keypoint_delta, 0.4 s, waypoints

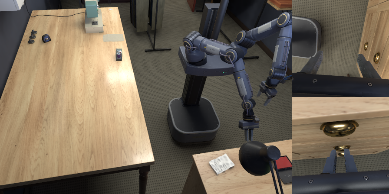R 693 1161 805, 11 80 -59, -98 0 -19, 16. L 823 1051 1052, 0 100 0, 18 0 -98, 76. Base. Camera 1980, 3 71 70, 100 -4 0

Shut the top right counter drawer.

R487460560560513532434513508 L500500500 B500500500
